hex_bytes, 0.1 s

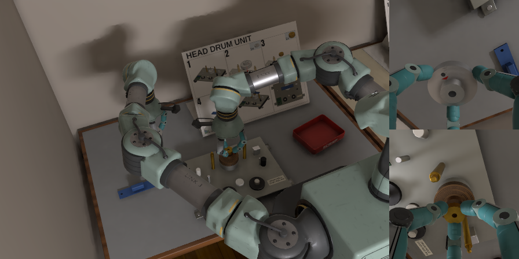R 20 967 838, 0 100 0, 53 0 85, 19, tips 0 -17 146, 15 9 146, -15 9 147. L -215 944 904, 0 100 0, 33 0 -94, 56, tips 0 34 146, 31 -19 147, -32 -20 146. Base. Camera 1066, -6 72 69, 100 9 0

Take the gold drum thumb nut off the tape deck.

80080080080480054CF7E800800800800800800800800800800800800800800800B53800800800800800800800800800800800800
